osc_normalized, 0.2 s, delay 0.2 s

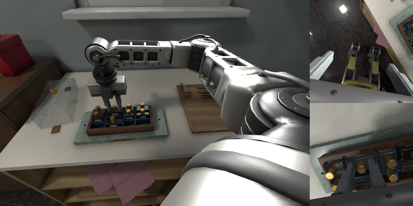R 462 -218 77, 0 0 -100, -64 -77 0, 28. L 360 99 379, 0 0 -100, 0 -100 0, 110. Base. Head -46 42. Camera 98 -60 428, 52 -53 -67, -72 -70 0

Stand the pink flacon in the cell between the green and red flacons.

[-0.006, -0.013, 0.099, 0.000, 0.000, 0.000, 0.50, 0.000, 0.000, 0.000, 0.000, 0.000, 0.000, -1.00, 0.000, 0.000, 0.000, 0.000, 0.000]
